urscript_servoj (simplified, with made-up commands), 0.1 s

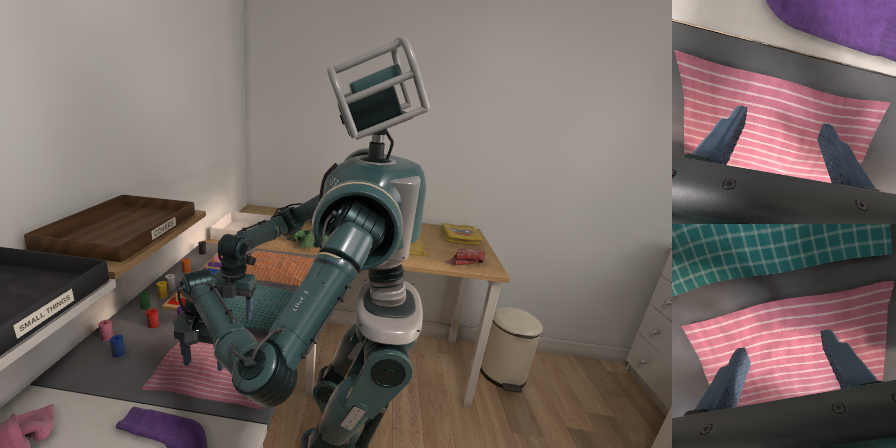R joints 53 7 -77 90 53 -96 -13, 384 42 95, 0 1 -100, -100 1 0, 73. L joints 29 48 -46 113 54 -96 -43, 382 241 92, 0 0 -100, 100 -1 0, 73. Torso joints 449. Base. Camera 19 927 732, 10 -93 -35, -99 -13 6
right: servoj([0.9292, 0.1221, -1.3468, 1.5772, 0.9302, -1.6748, -0.2204])
right: rq_move(86)
left: servoj([0.5052, 0.8420, -0.8024, 1.9673, 0.9399, -1.6716, -0.7519])
left: rq_move(86)
set_torso([0.449])
set_base([0.000, 0.000, 0.0000])

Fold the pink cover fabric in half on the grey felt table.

right: servoj([0.8924, 0.1253, -1.3753, 1.5345, 0.8879, -1.6092, -0.2424])
right: rq_move(114)
left: servoj([0.4741, 0.8222, -0.8311, 1.9114, 0.8928, -1.6075, -0.7733])
left: rq_move(114)
set_base([0.000, 0.000, -0.0001])
